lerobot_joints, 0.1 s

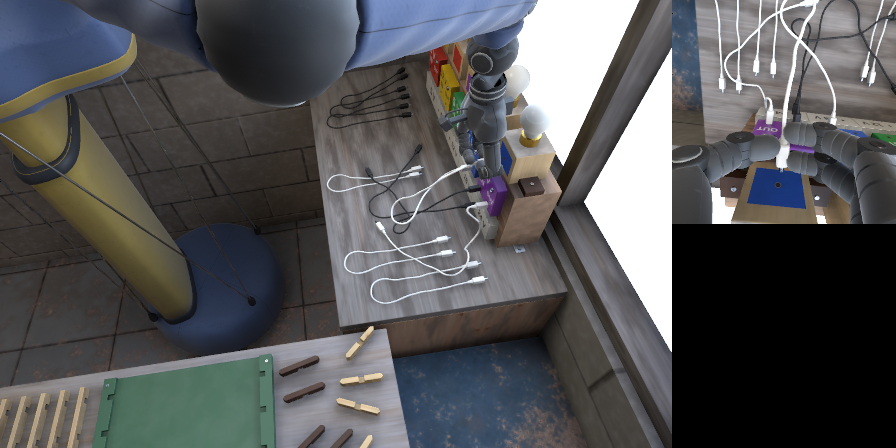R joints 92 64 -113 97 -66 -5 43, 730 -546 996, 8 -2 -100, 19 98 0, 4, tips 0 -15 158, 15 9 159, -15 14 160. Torso joints 912. Camera 297 -1047 1683, 14 57 -81, 93 -36 -10
{"j1.pos": 92.2, "j2.pos": 63.9, "j3.pos": -113.2, "j4.pos": 96.8, "j5.pos": -65.6, "j6.pos": -5.1, "j7.pos": 43.0, "grip.pos": 2, "thumb_x.pos": 0.0, "thumb_y.pos": -15.2, "thumb_z.pos": 158.1, "index_x.pos": 15.2, "index_y.pos": 8.7, "index_z.pos": 159.5, "middle_x.pos": -15.2, "middle_y.pos": 13.5, "middle_z.pos": 159.6, "t1.pos": 911.6}

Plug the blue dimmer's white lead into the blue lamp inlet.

{"j1.pos": 92.2, "j2.pos": 63.9, "j3.pos": -113.2, "j4.pos": 96.8, "j5.pos": -65.6, "j6.pos": -5.1, "j7.pos": 43.0, "grip.pos": 0, "thumb_x.pos": 0.0, "thumb_y.pos": 0.9, "thumb_z.pos": 147.4, "index_x.pos": 15.2, "index_y.pos": -4.5, "index_z.pos": 151.4, "middle_x.pos": -15.2, "middle_y.pos": -1.2, "middle_z.pos": 152.0, "t1.pos": 911.7}
